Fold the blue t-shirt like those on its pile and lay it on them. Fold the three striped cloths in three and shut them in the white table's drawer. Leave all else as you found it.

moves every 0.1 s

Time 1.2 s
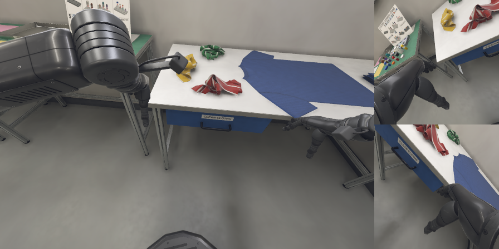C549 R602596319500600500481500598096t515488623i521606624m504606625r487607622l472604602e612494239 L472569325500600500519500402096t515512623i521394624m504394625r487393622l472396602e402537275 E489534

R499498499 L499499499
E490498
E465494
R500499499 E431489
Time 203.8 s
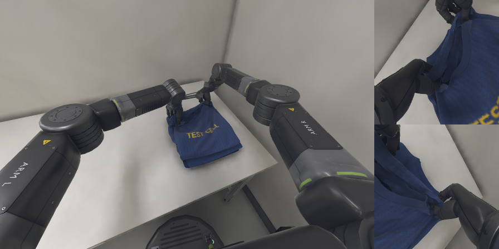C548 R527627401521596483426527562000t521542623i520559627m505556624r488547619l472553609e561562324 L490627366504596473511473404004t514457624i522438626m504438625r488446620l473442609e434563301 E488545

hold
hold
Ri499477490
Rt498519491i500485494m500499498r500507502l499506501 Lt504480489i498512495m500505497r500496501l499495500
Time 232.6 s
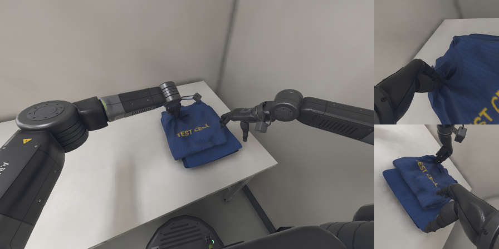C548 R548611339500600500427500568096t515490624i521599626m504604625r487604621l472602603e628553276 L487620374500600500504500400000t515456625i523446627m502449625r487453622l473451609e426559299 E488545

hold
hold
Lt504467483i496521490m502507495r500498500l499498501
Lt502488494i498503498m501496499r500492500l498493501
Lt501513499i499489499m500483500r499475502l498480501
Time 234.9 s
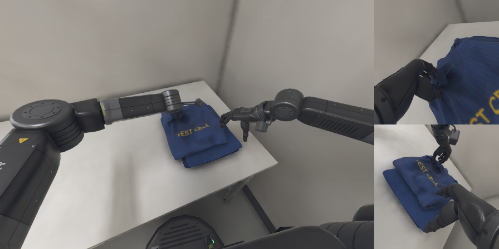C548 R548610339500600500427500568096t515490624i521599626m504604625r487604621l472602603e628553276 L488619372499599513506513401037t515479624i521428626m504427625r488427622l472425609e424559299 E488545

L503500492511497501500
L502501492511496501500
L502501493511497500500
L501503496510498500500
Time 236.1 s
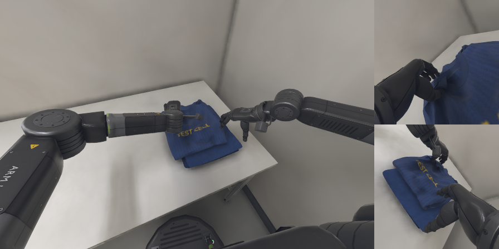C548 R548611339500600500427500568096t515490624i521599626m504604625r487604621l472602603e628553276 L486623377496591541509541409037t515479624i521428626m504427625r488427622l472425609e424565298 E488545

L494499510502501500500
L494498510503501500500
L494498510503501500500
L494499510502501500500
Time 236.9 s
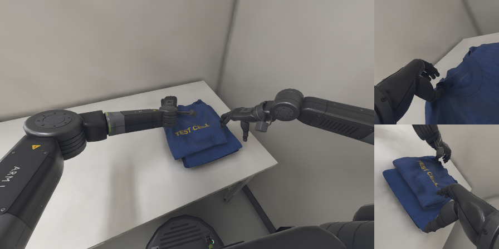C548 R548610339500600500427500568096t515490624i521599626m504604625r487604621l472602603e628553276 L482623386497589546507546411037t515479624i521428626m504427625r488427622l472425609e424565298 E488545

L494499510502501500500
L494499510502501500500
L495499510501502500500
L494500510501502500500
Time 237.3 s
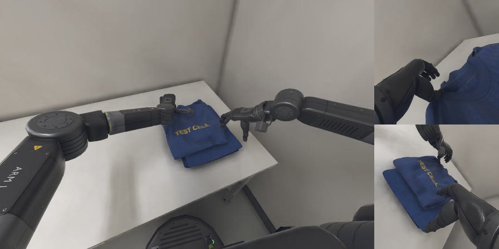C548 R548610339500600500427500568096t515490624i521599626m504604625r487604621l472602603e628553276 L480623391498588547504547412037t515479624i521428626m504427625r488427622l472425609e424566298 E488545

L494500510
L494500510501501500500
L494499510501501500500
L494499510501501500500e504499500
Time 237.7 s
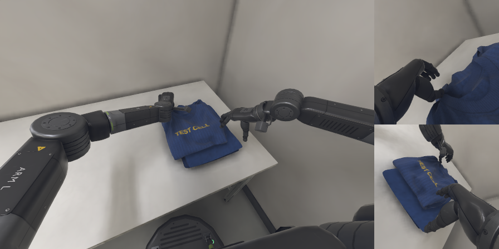C548 R548610339500600500427500568096t515490624i521599626m504604625r487604621l472602603e628553276 L478623396498588548503548412037t515479624i521428626m504427625r488427622l472425609e425567298 E488545

L494499510501502500500e505498501
L493499510
L494499510501501500500
L494499510501501500500
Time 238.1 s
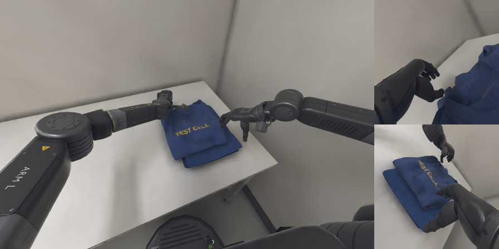C548 R548611339500600500427500568096t515490624i521599626m504604625r487604621l472602603e628553276 L475624401499587549501549413037t515479624i521428626m504427625r488427622l472425609e427567298 E488545

L494498510501502500500
L495492507
L496485504
L495479502
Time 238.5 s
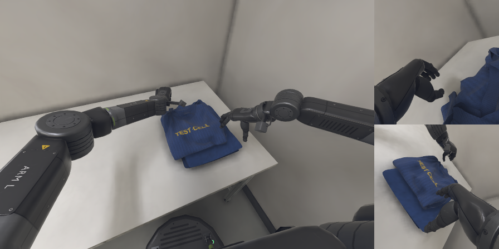C548 R548611339500600500427500568096t515490624i521599626m504604625r487604621l472602603e628553276 L473620404500587550500550413037t515479624i521428626m504427625r488427622l472425609e428566299 E488545

L495478500
L496481499e496486501
L498485500
L499492499
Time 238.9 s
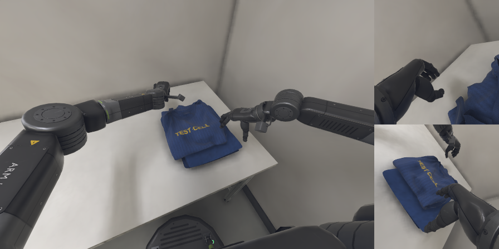C548 R548611339500600500427500568096t515490624i521599626m504604625r487604621l472602603e628553276 L472613405500587550500550413037t515479624i521428626m504427625r488427622l472425609e426561299 E488545

hold
L499499499
hold
Rt500505501i500503499m500497500r500497500l500498501 L500499497t500503500i500497500m500497500r500497500l500496500
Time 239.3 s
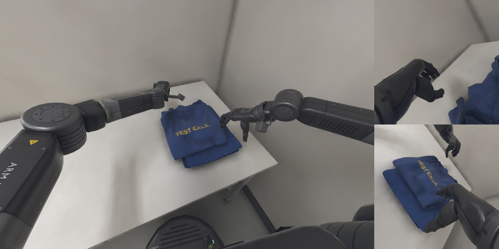C548 R548611339500600500427500568096t515490624i521599626m504604625r487604621l472602603e628553276 L472613405500587550500550413037t515479624i521427626m504427625r488427622l472425609e426561299 E488545

R499499499t500511501i500497499m500491500r500491500l500494503 L502499491t500509500i500491500m500491500r500491500l501494500
R498500499501499500500t500514500i500493499m500488500r500488500l500492504 L504499483499500500500t500510500i500490500m500491500r500490500l500491500
R497501499501497501500t500511500i500492499m500488500r500488500l500493503 L507498473497501500500
R496502498501497502500t500510499i500491499m500488500r500489500l500492503 L510498465496501500500e485490497
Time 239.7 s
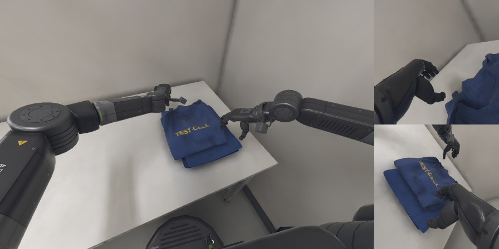C548 R547611339499600501426499567072t515504624i521592626m504591625r487591621l472594607e628553276 L474613398500588548499548412056t515489624i521418626m504418625r488417622l472416609e421560298 E488545

R496502499502497502500t500506500i500496500m500495500r500495500l500491502 L511498462495501500500e487489497
R497501499502497502500i500495500m500496500r500496500 L512499462495501500500l500499500e489491497
R497501499502497502500t500503500i500499500m500499500 L512499462495501500500e491492497
R496502499502497502500t500508500i500496500m500498500 L512500461495501500500e493493498
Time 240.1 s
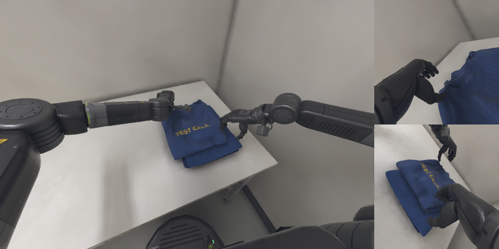C548 R546613339495600503422494563058t515512624i521585625m504584625r487584621l472585609e628554276 L480613380501591542498542409058t515490624i521417626m504418625r488416622l472414609e416556296 E488545

R496502499502496502500t500499500i500499500m499500500 L512499461495501500500e494493498
R497503499501496501500t500498500i500498500m500499500 L511500461495501500500e497495499
R497502499501497502500 L511499462495501500500e498495499
R496502499501497502500 L512499461495501500500e500496500
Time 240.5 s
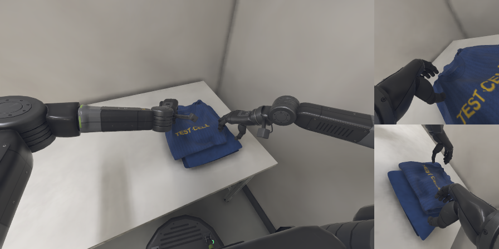C548 R545614339492600505419491558057t515511624i521583625m504583625r487584622l472585609e628554276 L486613364502594535497535407058t515490624i521417626m504418625r488416622l472414609e413554295 E488545

R496502499502497502500t500499500 L512499461495501501500e502496501
R496501499502497502500 L512499462495501501500e502497501
R496501499502497502500 L512499462495501500500e503497501
R496502499502497502500 L512500463495501500500e505498502
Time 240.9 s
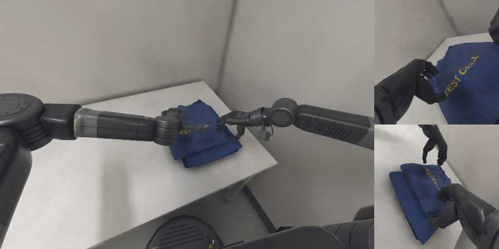C548 R543615339489599507417487554057t515511624i521583625m504583625r487584622l472585609e628554276 L491613347501596529495529404058t515490624i521417626m504418625r488416622l472414609e413552296 E488545

R496504499501497501500 L511502468496500500500e507500503
R496505500501498501500 L511505473497500500500
R496505501501500502500 L511508478497500500500
R495507501501500502500 L510510481
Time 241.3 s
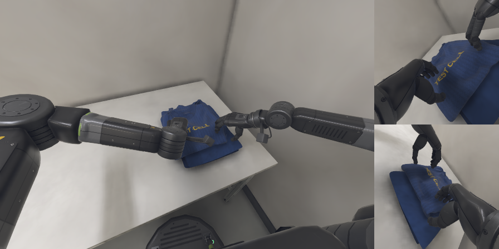C548 R542618340487599508416484553057t515511624i521583625m504583625r487584622l472585609e628555277 L496616337501597525495525403058t515490624i521417626m504418625r488416622l472414609e417554297 E488545

R495508501501500502500 L510510482498501500500
R495507501502500502500 L510511483498500500500
R496507501502500502500 L510511483498500500500e514506504
R496507501501500502500 L510510483
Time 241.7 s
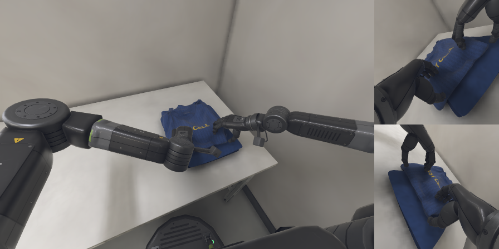C548 R540621341484598510417481552057t515511624i521583625m504583625r487584622l472585609e627556278 L501621329501598522495522403058t515490624i521417626m504418625r488416622l472414609e421557298 E488545

R497505501501500501500 L508507486499500500500
R497503501501500501500 L505505490
R497502500 L502502494499500500500
R498500499
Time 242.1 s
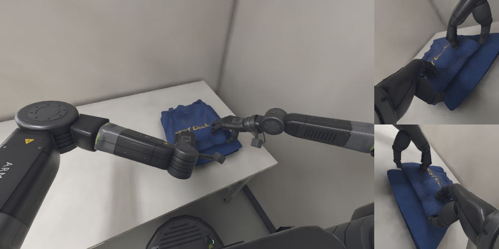C548 R539623341482598511417479552057t515511624i521583625m504583625r487584622l472585609e626557279 L503623326501598521495521402058t515490624i521417626m504418625r488416622l472414609e424560299 E488545

hold
hold
R499500499 L499501500
R499503499 L500503501
R498506500e498498504 L500506501
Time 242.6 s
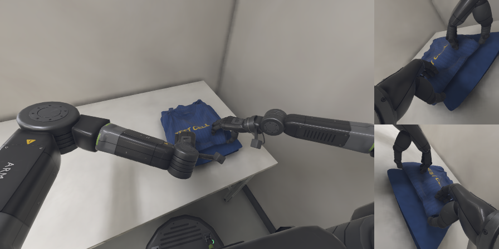C548 R539624341482598511417479552057t515511624i521583625m504583625r487584622l472585609e626557280 L503624326501598521495521402058t515490624i521417626m504418625r488416622l472414609e425560299 E488545

R497507500 L500507501
R497507500 L500508502
R497508499 L500508502
R497508499 L500508501
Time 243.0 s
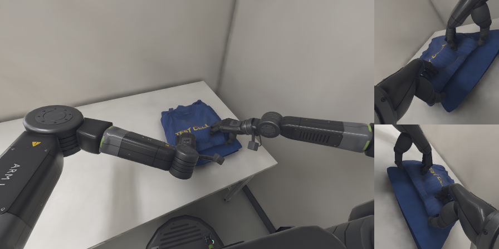C548 R538627342482598511417479552057t515511624i521583625m504583625r487584622l472585609e625557282 L503627327501598521495521402058t514490624i521417626m504418625r488416622l472414609e425563299 E488545

R498509499 L500509501
R498509499 L500509502t501500501
R498509500i501499500 L499509502
R499509500 L498510502
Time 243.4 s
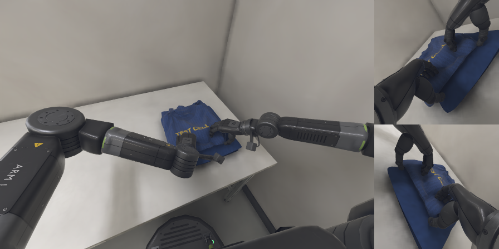C548 R538628343483598511417479552057t513511624i521583625m504583625r487584621l472585609e624558284 L504628329502598520495520402057t513489624i521417626m504418625r488416622l472414609e426564300 E488545

Rt502500501 Lt503500501
R499509500 Lt504500501
Rt503500501
hold
R499509500t502502500i500497500m500498500r500498500l500498500 L498509502t503498500i500502500m500502500r500502500l500503500
R499506500t501505500i500495500m500495500r500495500l500495500 L498507502t502496500i500505500m500505500r500505500l500506500
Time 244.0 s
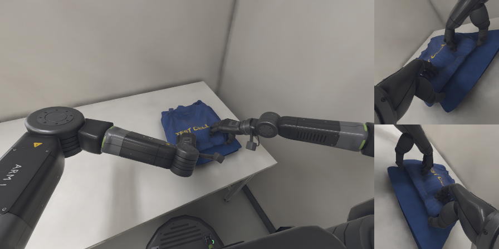C548 R538628343483598511417480552056t514511624i521582625m504582625r487583621l472585609e624558284 L504628329502598519495519402057t513489624i521417626m504418625r488417622l472415609e425564300 E488545

R499503500i500495500r500495500 L498504502t502495500r500505500l500506500
R498502501i500495500m500495500r500495500l500496500 L498503503i500505500m500505500r500505500l500506500
R497502501t501505500i500495500m500495500r500495500l500496500 L499503504i500505500m500505500r500505500l500506500
R496502501t501505500i500495500m500495500r500495500l500495500 L498503504i500506500m500505500r500505500l500506500e503498501
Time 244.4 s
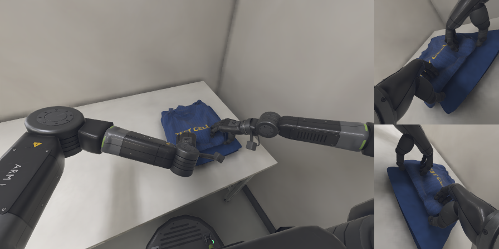C548 R537628342483598511417480552047t514514624i521576625m504576625r487576622l472578609e624557284 L504628329501598520495520402048t514488624i521425626m504425625r488424622l472425609e425563299 E488545

R496502501t501505500i500495500m500495500r500495500l500496500 L498503504t501494500i500506500m500505500r500505500l500506500
R496502501t501505500i500495500m500495500r500495500l500495500 L499503504i500506500m499505500r500505500l500506500
R496501501i500495500m500495500r500495500l500495500 L499502504t501494500i500506500m499505500r500505500l500505500
R497501501t500504500i500495500m500495500r500495500l500495500 L498502503t501494500i500506500m500505500r500505500l500505500
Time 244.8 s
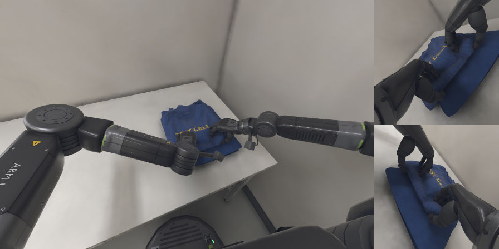C548 R536628343482598511417479552037t515519624i521571626m504570625r487569622l472571609e624558284 L504628330501598520495520402038t514485624i521432626m504431625r488430622l472432609e426562299 E488545

R497501501t500504500i500495500m500495500r500495500l500495500 L498502503i500506500m500505500r500505500l500505500
R497501501t500504500i500494500m500495500r500495500l500495500 L499502503t500494500i500506499m500505500r500505500l501505500
R497501501t500504500i500494500m500495500r500495500l500494500 L499501503t500495500i500507499m500505500r500506500l501505500
R497501501t500505500i500494500m500495500r500495500l501494500 L499501503t500494500i500506500m500505500r500506500l500505500
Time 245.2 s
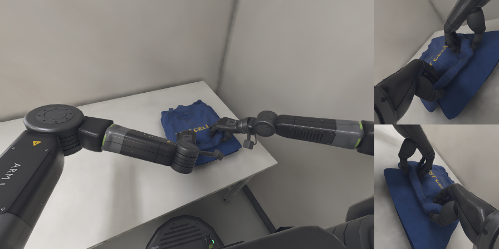C548 R535628344482598511417479552027t515523624i521565626m504565625r487563622l472564609e623558285 L504628331501598520495521402026t515479624i521440625m504437625r488436622l473439609e426562299 E488545

Rt500505500i500494500m500495500r500495500l501494500 L499501503t500494500m500505500r500506500l500505500
R498501500t500505500i500493500m500495500r500495500l500494500 L499501502t500494500i500505500m500505500r500506500l500505500
R497501500t500505500i500493499m500495500r500495500l500494500 L499500502t500494500i500506500m500505500r500506500l500505500
R497501500t500505500i500492499m500494500r500495500l500494500 L499500502t500494500i500506500m500505500r500506499l500505500
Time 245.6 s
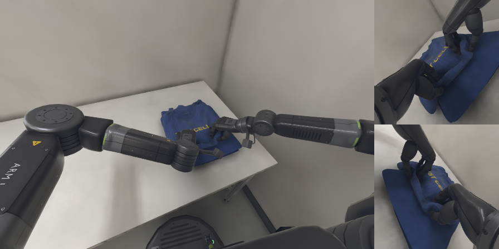C548 R534627344482598511417478552017t515527624i521560626m504560626r487558622l472557609e623558286 L504628332501598521495521402016t515474624i521445626m504442626r487442622l472444609e426562299 E488545

R498502500t500506500i500492499m500494500r500494500l500494500 L499500502t500493500i500507499m500506500r500507499l500505500
R498502500t500506500m500494500r500494500l500494500 L499500502t500493500i500507499m500506500r500506500l500505500
R498502500t500507499i500494499m500494499r500494500l500495500 L499501502t500492499m500506499r500505500
R498502500t500504499i500498499m500493499r500494499 L499501502t500496499m500507499r500505500
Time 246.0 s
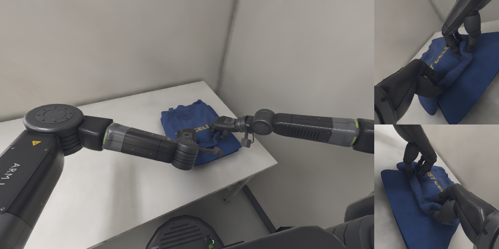C548 R533627345482598512417478552010t515530625i521554626m504555626r487551622l472550610e622558287 L504627334501598521495521402006t516471625i522451625m504448626r487449622l472450609e426562299 E488545

R497502500m500493499 L499501502t501483496i499507498m501505498
R498502500t501510498i500495499m500497499 Lt502470489i498513494m501507496
Rt502524492i499489496m501495496 Lt504459481i497519490m501510494
Rt504537485i498482492m501492494 Li498521489
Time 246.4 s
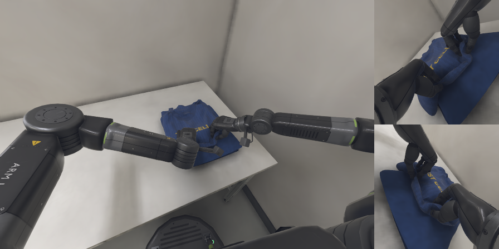C548 R532627345482598512417479552006t515531625i521552626m504552626r487548622l472549610e622558288 L504627334501598521495521402000t516466625i520451625m504451625r487452622l472451609e426562299 E488545

Rt505540481i498480490m501490494
Rr502494497 Lm502510495
L498501500
Rm501489495
Rt505539481i498479490
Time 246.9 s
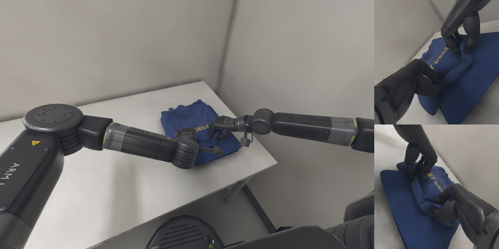C548 R532627345482598511417479552004t514533625i521552625m505552625r487549622l472549610e622558288 L504627334501598521495521402000t517466625i521451625m505451625r487452622l472451609e426562299 E488545

R499501499 L499500500
R499499499 L499498499
R500497498 L499495498
R500494497m499489494r501495498 L499493498500500500500
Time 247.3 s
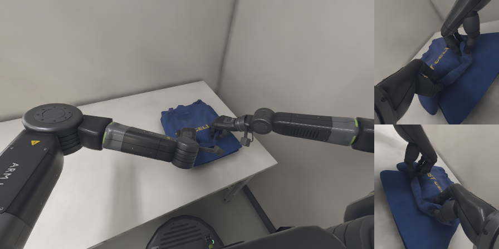C548 R533626345482598511417479552004t515532625i522551626m506551626r487548622l472549610e622558287 L504626334501598521495521402000t517466625i521451625m506451625r487452622l472451609e426561299 E488545

R500491497 L500491498
R500490497t505540481 L500490497
R500492497 L500491497
R499494497i497478490 L500493498
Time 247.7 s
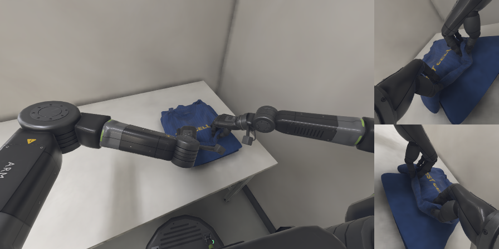C548 R533623344482598511417479552004t515533625i522552626m503551625r487548622l472549610e623557285 L504623333501598521495521402000t517465625i521450625m506451625r487453622l472451609e425560299 E488545

R499496498
R499497499t505540481m502489495
Ri497477489r501495498
Rt505541480m503488494
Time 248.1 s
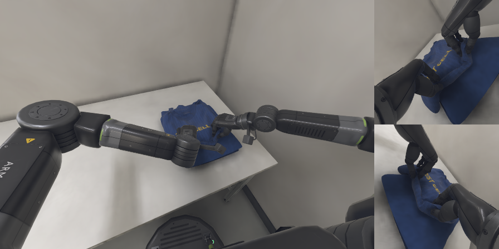C548 R533622344482598511417479552003t515532625i521551626m502550626r487547622l472549610e623557285 L504622333501598521495521402000t517465625i521450625m506451625r487453622l472451609e425559299 E488545

Rt505542480
R501499498 L500499498
R502499497 L502499497
R505499496500501500500 L504499495e507496502
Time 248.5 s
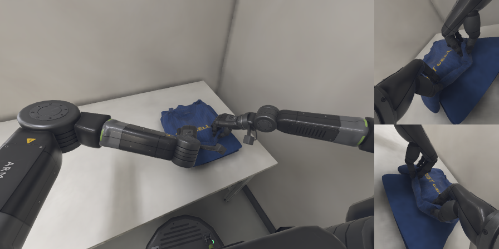C548 R533622343482598511417479552003t515532625i522551626m504551626r487548622l472549610e623557285 L505622333501598521495521402000t517465625i521450625m506451625r487453622l472451609e426559299 E488545

R507499495 L506499494501500500500e508498502
R507499494501501501500 L506499494
R507499493 L506499494
R507500493 L506499494
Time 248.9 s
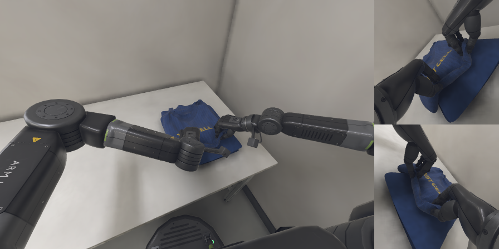C548 R536622342481598512418478553003t515533625i522551626m504551626r487548622l472549610e626556281 L507622331501598522495522402000t517465625i521450625m506451625r487453622l472451609e429559300 E488545

R507500494500501500500 L506499494501500500500
R507500494 L506500494
R508499494500501500500 L507500493
R508499494500501500500 L507499494
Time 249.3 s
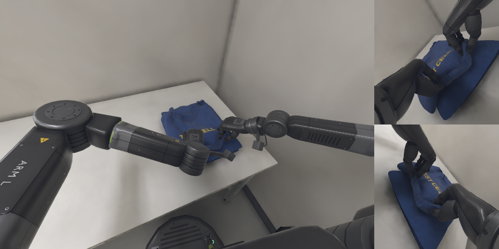C548 R540622339481597512419478554003t515532625i522551626m504551626r487548622l472549610e628556277 L510623328501597522495522403000t517465625i521450625m506451625r487453622l472451609e432560300 E488545

R508499494501501500500 L506499494501500500500e507507500
R507499494501501501500 L506499494e505510500
R507499494 L506499494e505512499
R507499494500501500500 L506499494501500500500e506512499
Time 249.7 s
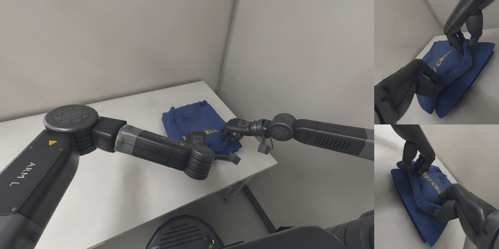C548 R543622338480597513419476554003t515533625i522551626m504551626r487548622l472549610e629556272 L513622327501597523495523403000t517465625i521450625m506451625r487453622l472451609e434564300 E488545

R507499494500502500500 L506499494e506512499
R506500495 L505500495e505512499
R505499496 L503500496e504511498
L502499497e502507499
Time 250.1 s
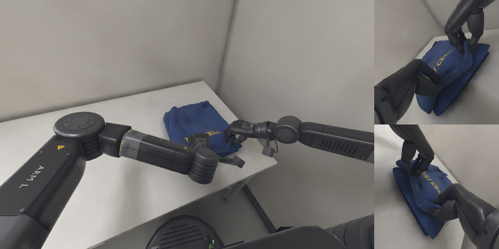C548 R546623336480597514420476556003t515533625i522551626m504551626r487548622l472549610e631556269 L516623324501597524495524403000t517465625i521450625m506451625r487453622l472451609e436569300 E488545

hold
hold
hold
R500499498 L500499498e501505499
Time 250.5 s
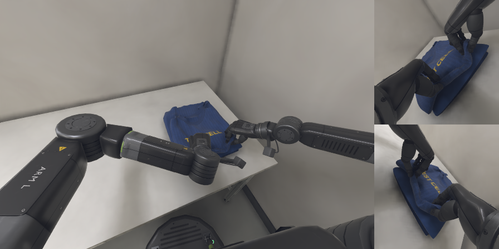C548 R547623335480597514420476556003t515533625i522551626m504551626r487548622l472549610e631556268 L516623324501597524495524403000t517465625i521450625m506451625r487453622l472451609e436570300 E488545

R502499496500500499500 L501499496499500500500e502509498
R503499494499500498500 L503499494498500500500e503511498
R503498493499500498500 L504499493498500500500e504511498
R503498493499500498500 L504499492498500500500e505511498
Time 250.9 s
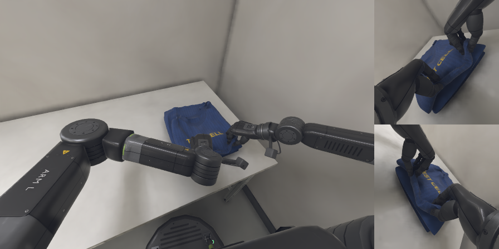C548 R548622334482598513420478556003t515532625i522551626m504551626r487548622l472549610e631556267 L517623322501598522495522403000t517465625i521450625m506451625r487453622l472451609e437574299 E488545

R503499493498500497500 L505499492497500500500e505511497
R503499493498501497500 L505499492497500500500e506511497
R503499493498501498500 L504499493497500500500e506511497
R504499493498500498500 L504499493497500500500e506511497
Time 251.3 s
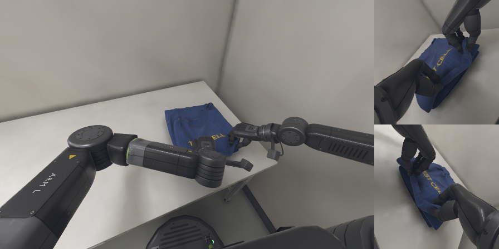C548 R550623331485598511420482557003t515532625i522551626m504551626r487548622l472549610e632555265 L519623319501598518495518402000t517465625i521450625m506451625r487453622l472451609e439579298 E488545

R503499493498500498500 L504499493498500500500e506511497
R502499494499500498500 L503499493498500500500e506510497
R502499496499500498500 L502500495e505511496
Le503506498
